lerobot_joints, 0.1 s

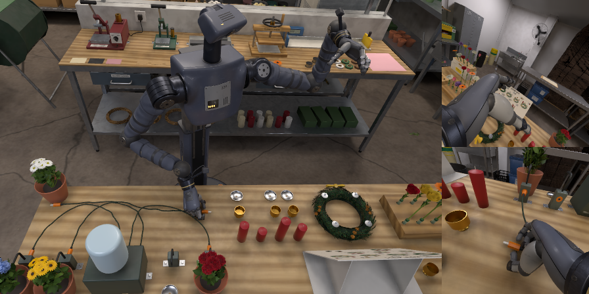R joints -25 26 -17 125 -8 -53 75, 384 -182 1, 24 42 -88, 87 -49 0, 16, tips 17 26 107, 17 69 108, 6 44 74, -10 41 66, -22 39 60. L joints 29 66 45 119 94 -89 72, 387 381 605, 48 -78 -40, -88 -44 -20, 96, tips 15 12 123, 21 -106 124, 4 -106 125, -13 -107 122, -28 -104 102. Torso joints 797. Base. Camera 993 -514 1114, -60 38 -71, 48 88 7
{"right_j1.pos": -24.5, "right_j2.pos": 26.1, "right_j3.pos": -17.2, "right_j4.pos": 125.5, "right_j5.pos": -7.7, "right_j6.pos": -52.6, "right_j7.pos": 74.8, "right_grip.pos": 16, "right_thumb_x.pos": 16.7, "right_thumb_y.pos": 25.6, "right_thumb_z.pos": 106.6, "right_index_x.pos": 17.0, "right_index_y.pos": 69.0, "right_index_z.pos": 107.8, "right_middle_x.pos": 6.4, "right_middle_y.pos": 43.6, "right_middle_z.pos": 73.9, "right_ring_x.pos": -9.8, "right_ring_y.pos": 40.5, "right_ring_z.pos": 66.3, "right_little_x.pos": -21.6, "right_little_y.pos": 38.7, "right_little_z.pos": 59.8, "left_j1.pos": 29.4, "left_j2.pos": 65.8, "left_j3.pos": 44.9, "left_j4.pos": 118.6, "left_j5.pos": 94.2, "left_j6.pos": -88.5, "left_j7.pos": 72.2, "left_grip.pos": 100, "left_thumb_x.pos": 15.0, "left_thumb_y.pos": 12.0, "left_thumb_z.pos": 123.1, "left_index_x.pos": 21.1, "left_index_y.pos": -105.6, "left_index_z.pos": 124.2, "left_middle_x.pos": 4.0, "left_middle_y.pos": -106.2, "left_middle_z.pos": 125.3, "left_ring_x.pos": -12.6, "left_ring_y.pos": -106.9, "left_ring_z.pos": 121.5, "left_little_x.pos": -28.2, "left_little_y.pos": -104.4, "left_little_z.pos": 102.2, "t1.pos": 796.5, "forward.pos": 0.0, "left.pos": 0.0, "turn_left.pos": 0.0}

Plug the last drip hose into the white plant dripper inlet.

{"right_j1.pos": -24.3, "right_j2.pos": 25.9, "right_j3.pos": -17.4, "right_j4.pos": 125.4, "right_j5.pos": -7.8, "right_j6.pos": -52.7, "right_j7.pos": 74.8, "right_grip.pos": 9, "right_thumb_x.pos": 17.7, "right_thumb_y.pos": 30.6, "right_thumb_z.pos": 106.6, "right_index_x.pos": 18.0, "right_index_y.pos": 64.0, "right_index_z.pos": 107.8, "right_middle_x.pos": 6.4, "right_middle_y.pos": 43.3, "right_middle_z.pos": 73.7, "right_ring_x.pos": -9.9, "right_ring_y.pos": 40.8, "right_ring_z.pos": 65.8, "right_little_x.pos": -21.4, "right_little_y.pos": 38.6, "right_little_z.pos": 59.9, "left_j1.pos": 29.4, "left_j2.pos": 65.7, "left_j3.pos": 44.8, "left_j4.pos": 118.5, "left_j5.pos": 94.2, "left_j6.pos": -88.5, "left_j7.pos": 72.2, "left_grip.pos": 100, "left_thumb_x.pos": 15.0, "left_thumb_y.pos": 12.0, "left_thumb_z.pos": 123.1, "left_index_x.pos": 21.1, "left_index_y.pos": -105.6, "left_index_z.pos": 124.2, "left_middle_x.pos": 4.0, "left_middle_y.pos": -106.2, "left_middle_z.pos": 125.3, "left_ring_x.pos": -12.6, "left_ring_y.pos": -106.9, "left_ring_z.pos": 121.5, "left_little_x.pos": -28.2, "left_little_y.pos": -104.4, "left_little_z.pos": 102.2, "t1.pos": 796.5, "forward.pos": 0.0, "left.pos": 0.0, "turn_left.pos": 0.0}
